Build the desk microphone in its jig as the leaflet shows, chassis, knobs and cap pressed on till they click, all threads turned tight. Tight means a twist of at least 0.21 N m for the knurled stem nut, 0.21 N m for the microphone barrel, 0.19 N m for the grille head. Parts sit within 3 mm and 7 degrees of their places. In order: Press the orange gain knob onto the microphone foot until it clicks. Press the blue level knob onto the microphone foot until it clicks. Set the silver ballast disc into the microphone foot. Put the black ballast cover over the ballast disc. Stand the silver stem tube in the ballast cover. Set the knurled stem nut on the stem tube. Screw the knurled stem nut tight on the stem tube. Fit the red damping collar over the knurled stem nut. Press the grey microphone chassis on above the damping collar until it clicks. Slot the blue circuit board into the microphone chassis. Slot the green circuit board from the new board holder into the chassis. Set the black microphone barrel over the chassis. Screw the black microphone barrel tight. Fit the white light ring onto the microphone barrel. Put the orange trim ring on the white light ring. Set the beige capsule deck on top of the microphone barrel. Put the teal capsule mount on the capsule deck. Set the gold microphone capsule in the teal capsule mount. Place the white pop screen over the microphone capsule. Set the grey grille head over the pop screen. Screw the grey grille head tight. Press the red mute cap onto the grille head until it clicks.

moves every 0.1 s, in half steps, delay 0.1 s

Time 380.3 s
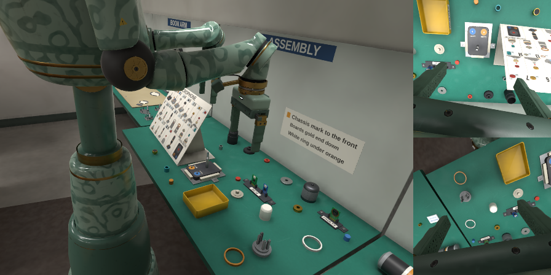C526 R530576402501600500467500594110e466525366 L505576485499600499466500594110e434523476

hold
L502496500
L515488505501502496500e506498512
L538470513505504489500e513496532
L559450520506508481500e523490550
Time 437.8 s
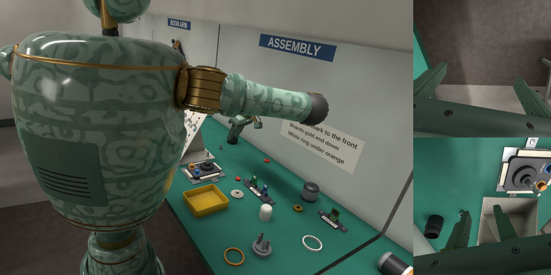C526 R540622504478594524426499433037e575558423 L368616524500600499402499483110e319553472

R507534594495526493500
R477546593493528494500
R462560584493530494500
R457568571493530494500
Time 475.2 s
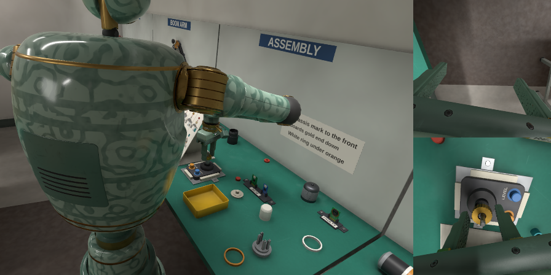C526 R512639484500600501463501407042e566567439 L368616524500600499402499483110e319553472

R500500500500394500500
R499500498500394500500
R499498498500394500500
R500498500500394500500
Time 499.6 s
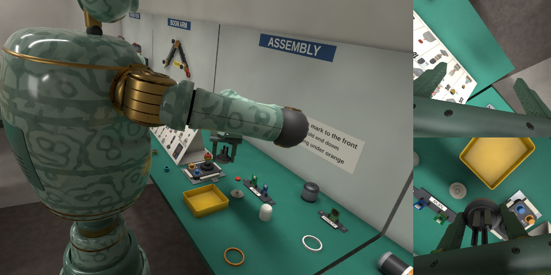C526 R522623457500600500400500491055e549560394 L422616554499600499406499535110e353553535

R462512589501426498500
R464512583501430498500
R468512574503438500500
R477510556503452500500
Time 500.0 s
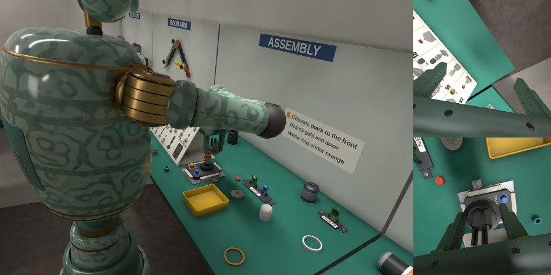C526 R514626477500600500420500440055e541565412 L422616554499600499406499535110e353553535

R486506537503468500500
R494504518502484501500
R499502504500496500500
hold
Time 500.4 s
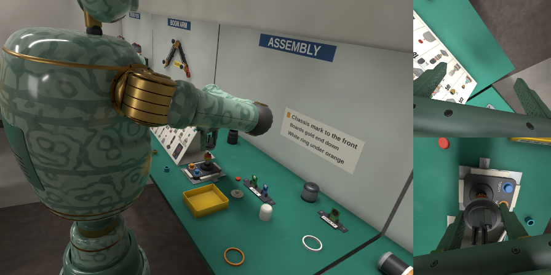C526 R511627484500600500434501425055e538567417 L422616554499600499406499535110e353553535

hold
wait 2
R500498497
hold
hold
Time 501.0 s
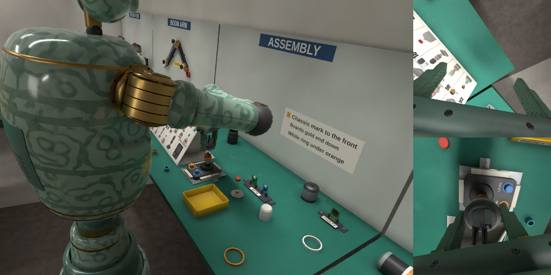C526 R511627484501600500434501425055e539566416 L422616554499600499406499535110e353553535

R500498500
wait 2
R501500498
R504504498
R504508498500502500500
R501508498
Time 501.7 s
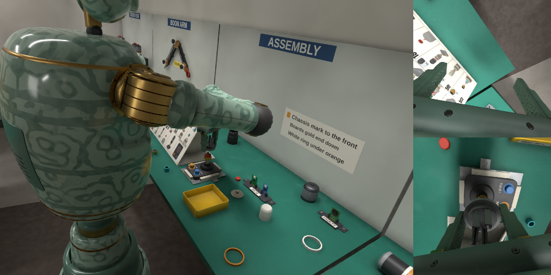C526 R512628483501600500433501426055e539567416 L422616554499600499406499535110e353553535

R498508499
R498510499
R498510499
R498508499
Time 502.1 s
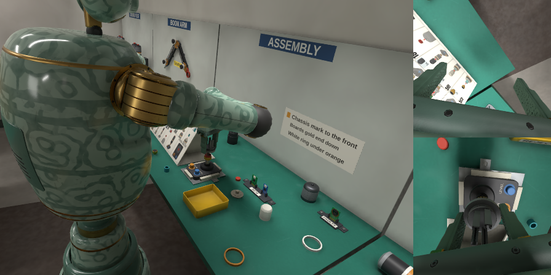C526 R512630483500600500433501426055e538568416 L422616554499600499406499535110e353553535

R501508498
R501510498
R500510500
R500508500
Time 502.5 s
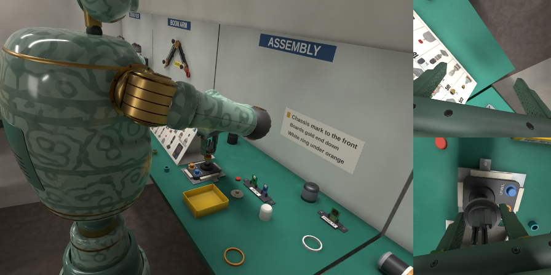C526 R512632483500600500433501426055e538570416 L422616554499600499406499535110e353553535

R500506500
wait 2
R501504498
R501508498
R501512498
